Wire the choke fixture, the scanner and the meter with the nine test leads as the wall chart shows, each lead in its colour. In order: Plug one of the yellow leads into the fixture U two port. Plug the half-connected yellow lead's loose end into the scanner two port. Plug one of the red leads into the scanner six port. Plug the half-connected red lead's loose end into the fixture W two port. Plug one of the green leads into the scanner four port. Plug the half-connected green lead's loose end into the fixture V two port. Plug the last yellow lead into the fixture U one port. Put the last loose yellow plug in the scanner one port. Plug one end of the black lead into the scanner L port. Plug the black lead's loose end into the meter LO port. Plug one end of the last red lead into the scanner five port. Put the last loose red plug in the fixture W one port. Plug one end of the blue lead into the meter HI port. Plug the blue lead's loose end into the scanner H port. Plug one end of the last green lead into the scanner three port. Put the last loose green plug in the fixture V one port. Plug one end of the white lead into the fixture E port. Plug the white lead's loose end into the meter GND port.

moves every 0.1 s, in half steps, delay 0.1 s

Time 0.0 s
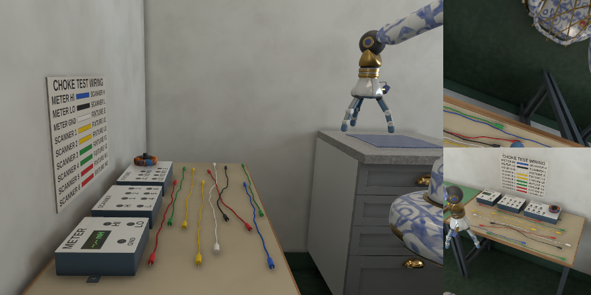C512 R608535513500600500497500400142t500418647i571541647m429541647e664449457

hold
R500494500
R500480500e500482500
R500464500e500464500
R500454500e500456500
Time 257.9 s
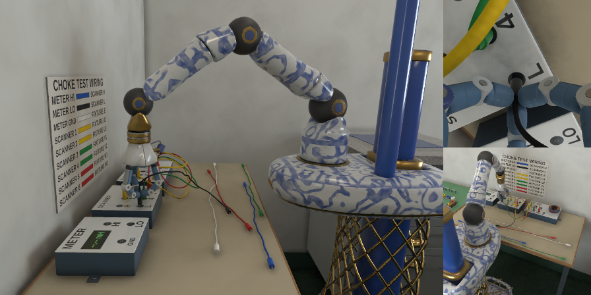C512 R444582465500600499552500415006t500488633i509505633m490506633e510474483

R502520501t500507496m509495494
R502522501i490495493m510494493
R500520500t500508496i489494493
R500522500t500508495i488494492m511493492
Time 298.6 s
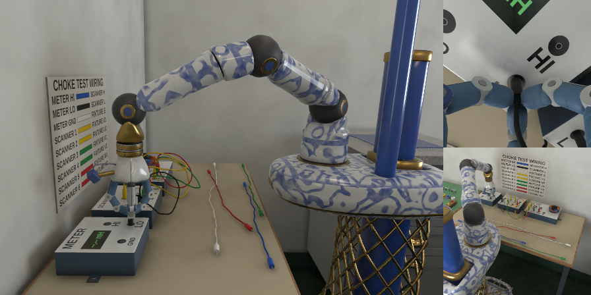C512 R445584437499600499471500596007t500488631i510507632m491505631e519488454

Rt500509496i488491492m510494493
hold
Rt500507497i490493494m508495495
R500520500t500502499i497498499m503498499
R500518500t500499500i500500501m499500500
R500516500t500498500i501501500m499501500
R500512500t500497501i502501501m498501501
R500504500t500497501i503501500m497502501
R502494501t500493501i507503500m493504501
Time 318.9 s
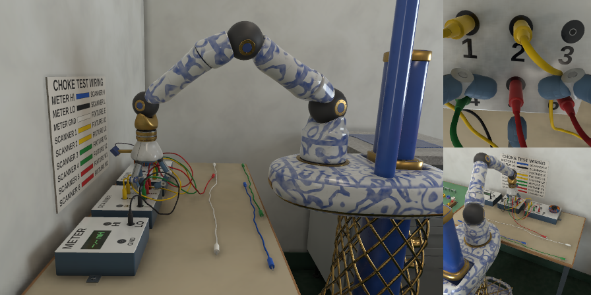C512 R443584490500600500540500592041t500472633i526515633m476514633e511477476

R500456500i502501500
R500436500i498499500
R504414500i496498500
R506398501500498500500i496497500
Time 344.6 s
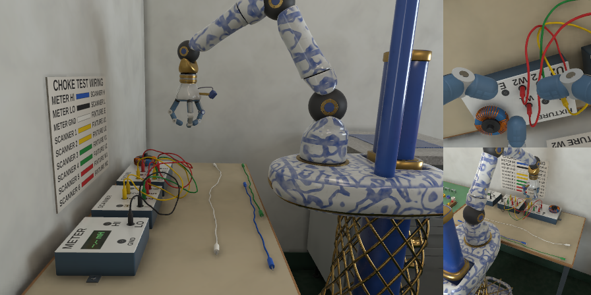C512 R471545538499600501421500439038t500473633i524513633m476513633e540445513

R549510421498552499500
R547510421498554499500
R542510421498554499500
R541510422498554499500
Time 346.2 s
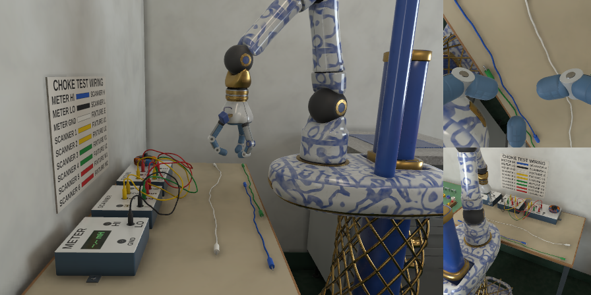C512 R509553467500600502447498585038t500473633i524513633m476513633e563437497

R545508415499548502500
R546508413499546502500
R545510415497542501500
R543508419497536501500
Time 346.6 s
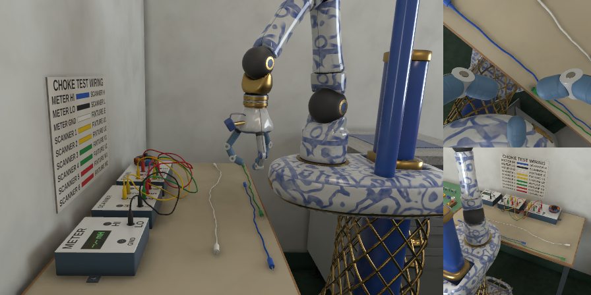C512 R519555448500600503480497598038t500473633i524513633m476513633e563438491

R537508431498528499500e500508464
R528506445498520499500
R519504462498512499500
R510502480498506499500
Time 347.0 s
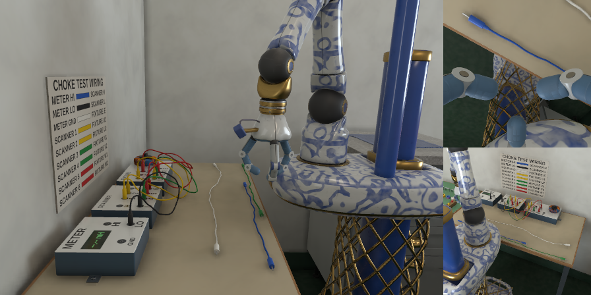C512 R526557436500600503496497600038t500473633i524513633m476513633e562440484

R504500493
hold
R500498500
hold
B500502500
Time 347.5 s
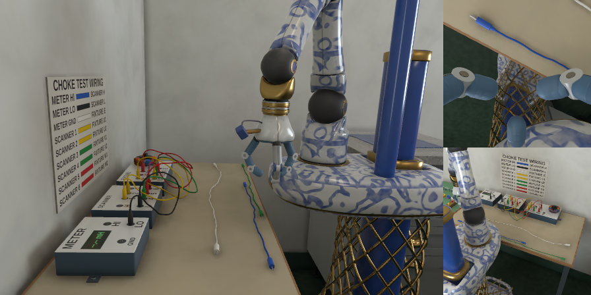C512 R527557435501600502497498600038t500473633i524513633m476513633e562440484

B501509500
B502519500
B502527500
B502529501
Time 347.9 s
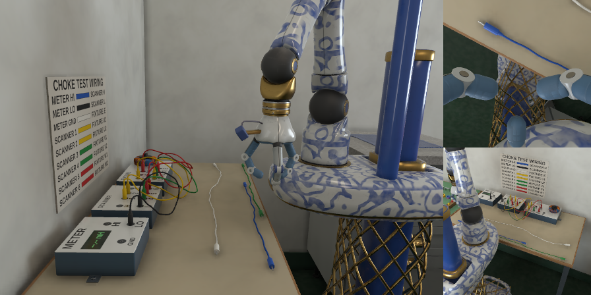C512 R526557427501600502497498600038t500473633i524513633m476513633e562440476

R502500501 B502524501
B501515500
hold
R501498503499502502500
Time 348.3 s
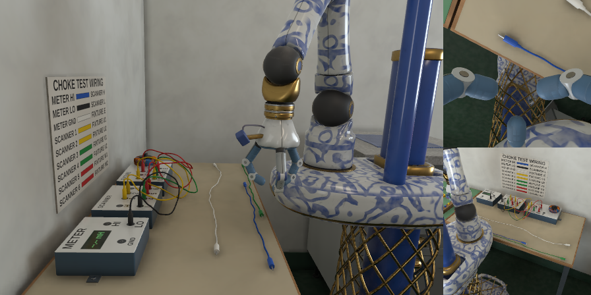C512 R526557420501600502497498600038t500473633i524513633m476513633e562440469

hold
R500500500500500500500
hold
hold
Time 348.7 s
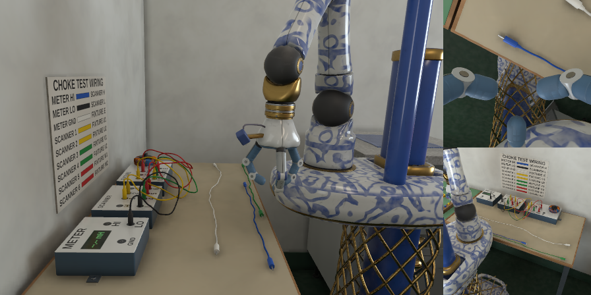C512 R526557420500600502497498600038t500473633i524513633m476513633e562440469

R500510500
R500524500
R499546502
R501568503
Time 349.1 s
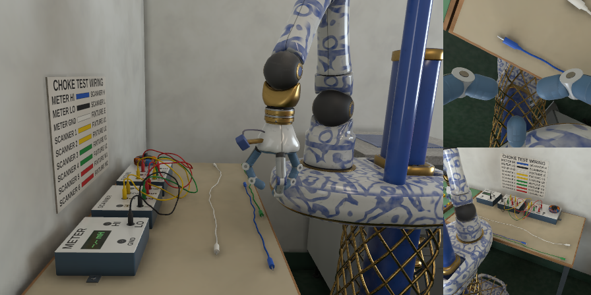C512 R526563420500600502497498600038t500473633i524513633m476513633e559441466

R502588501
R502598501
R501594503
R499576502
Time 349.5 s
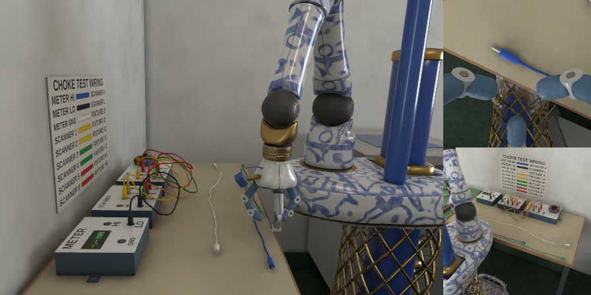C512 R526583420500600503498497600038t500473633i524513633m476513633e550450452

R499550502
R500530500
R502514501
hold
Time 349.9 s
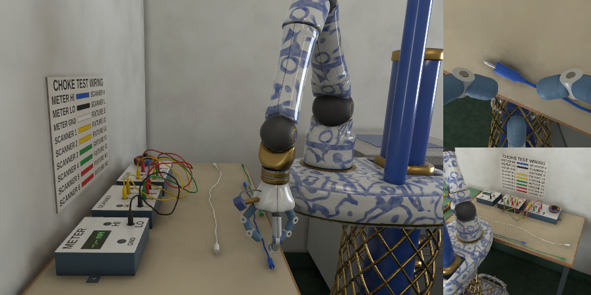C512 R526591420500600502498498600038t500473633i524513633m476513633e547454447

hold
hold
R500500500
R499504497
R499508497
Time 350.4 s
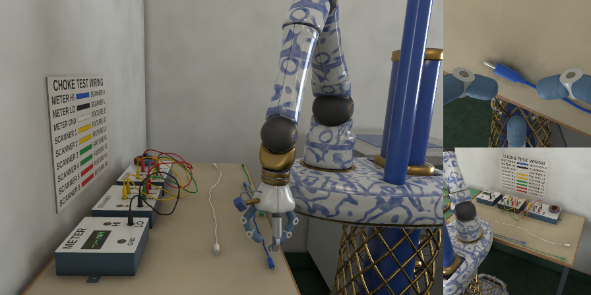C512 R526592420500600502498498600038t500473633i524513633m476513633e547455447

R501510498
R502510496
R502508496
R501508498
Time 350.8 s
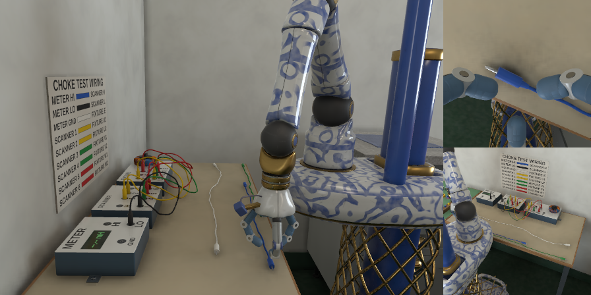C512 R526594420500600502498498600038t500473633i524513633m476513633e546456445

R501510498500502500500
R501510498
R502508496
R500508496
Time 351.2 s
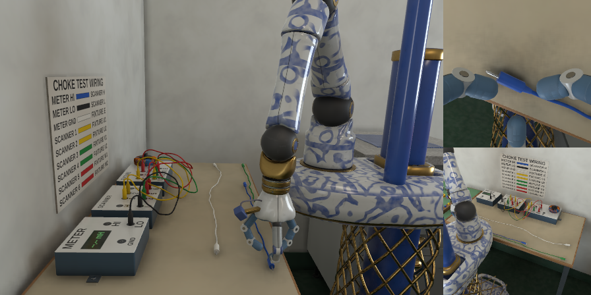C512 R527596419500600502499498600038t500473633i524513633m476513633e546458443

R499510497
R501510498
R501508498
R500508500
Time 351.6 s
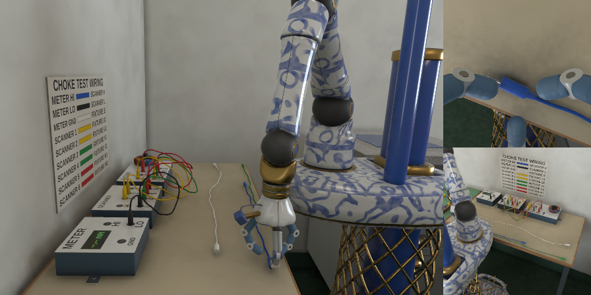C512 R527598418500600502499498600038t500473633i524513633m476513633e545459442

R500510500
R500510500
R500510500
R500510500
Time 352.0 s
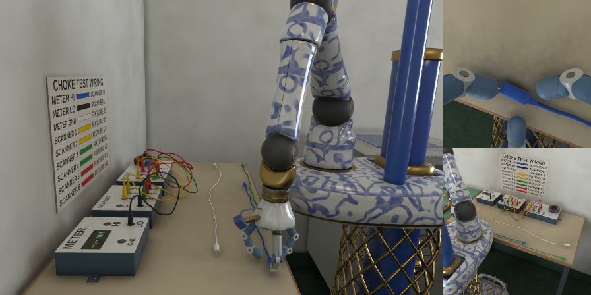C512 R527600418500600502499498600038t500473633i524513633m476513633e544461440

R500510500
R501512503
R499498502t500499501
R501496503
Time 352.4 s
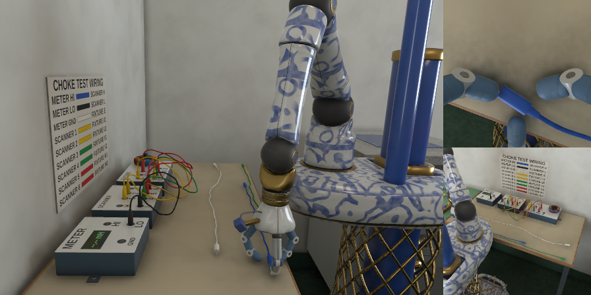C512 R526601418500600502499498600038t500473632i524513633m476513633e544462440

hold
hold
hold
hold
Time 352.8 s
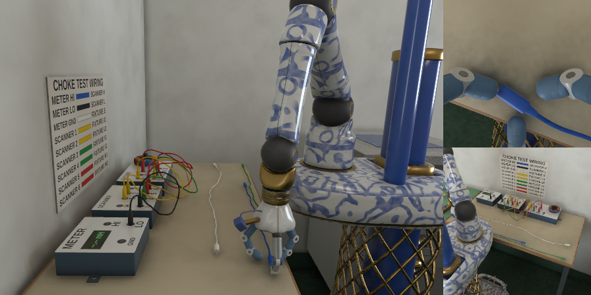C512 R527601418500600502499498600038t500473632i524513633m476513633e544462440

Rt500500501
hold
R501502503498502499500t500505501i496498500m505498500
R501504503495506497500t500505500
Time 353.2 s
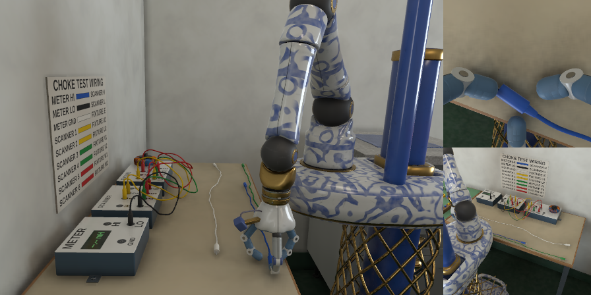C512 R527601418500600501499499600037t500473633i523513633m477513633e543461440

R503506504493508496500i496498500m505498500
R503508504496510496500t500498500i496497500m505497500
R503508504497510496500i496497500m504497500
R501508503496508496500i496497500m504497500
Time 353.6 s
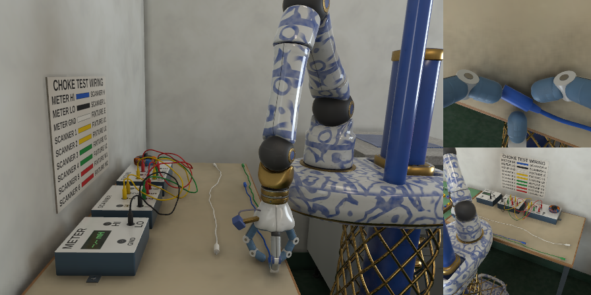C512 R527602418502600497506503600027t500476630i518510633m483510633e540461442

R501508503496506496500i495498500m505497500
R501506503496502498500i495498500m505497500
R501506503497500501500i495498500m505497500
R499506502498500504500i495497500m505497500
